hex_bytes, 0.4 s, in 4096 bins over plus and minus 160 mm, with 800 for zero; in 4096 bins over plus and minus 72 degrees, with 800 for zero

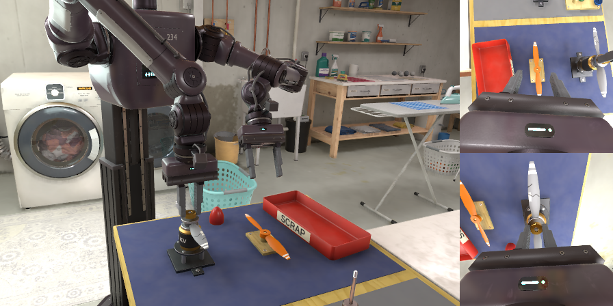R -77 377 737, 0 100 0, -91 0 -40, 24. L 100 330 855, 13 84 -53, -97 0 -23, 58. Camera 1366, 1 31 95, 100 -3 0

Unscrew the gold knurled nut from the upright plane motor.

80080B8277FD7FA7F8FF68017FC80380080080077F
